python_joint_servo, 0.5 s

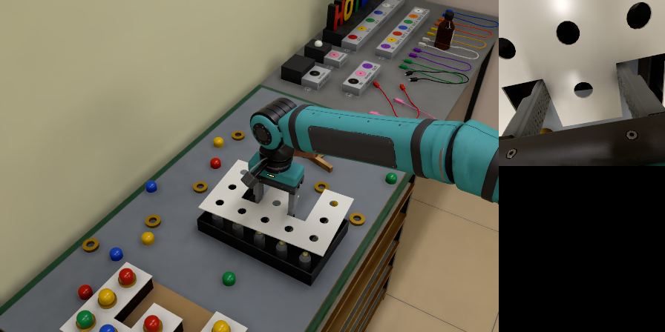R joints 6 13 95 0 71 75, 774 -73 90, 0 0 -100, 99 16 0, 70. Camera 309 613 927, 46 -59 -66, -80 -60 -2
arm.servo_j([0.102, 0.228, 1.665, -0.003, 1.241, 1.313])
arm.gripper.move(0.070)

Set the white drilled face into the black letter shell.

arm.servo_j([0.078, 0.229, 1.687, -0.004, 1.219, 1.415])
arm.gripper.move(0.057)
